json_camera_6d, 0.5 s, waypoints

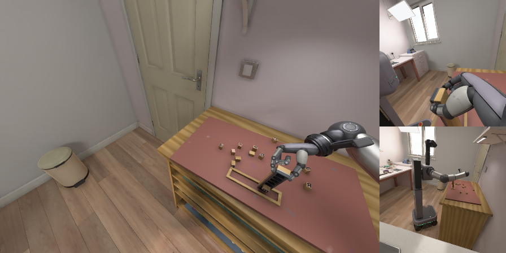R 255 128 369, -50 85 -16, -80 -38 46, 17, tips 10 19 104, 13 58 105, 5 38 53, -8 36 47. Base. Head 0 40. Camera 1372, 0 -77 -64
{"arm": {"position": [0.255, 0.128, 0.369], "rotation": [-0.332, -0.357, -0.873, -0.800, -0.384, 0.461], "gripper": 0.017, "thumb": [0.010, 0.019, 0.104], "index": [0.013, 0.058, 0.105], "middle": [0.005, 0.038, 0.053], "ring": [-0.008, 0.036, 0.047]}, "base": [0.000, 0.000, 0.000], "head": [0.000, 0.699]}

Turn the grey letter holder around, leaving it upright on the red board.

{"arm": {"position": [0.255, 0.132, 0.373], "rotation": [-0.331, -0.359, -0.873, -0.800, -0.384, 0.461], "gripper": 0.000, "thumb": [0.012, 0.034, 0.101], "index": [0.015, 0.043, 0.101], "middle": [0.005, 0.037, 0.053], "ring": [-0.008, 0.036, 0.047]}, "base": [0.000, 0.000, 0.000], "head": [0.001, 0.700]}
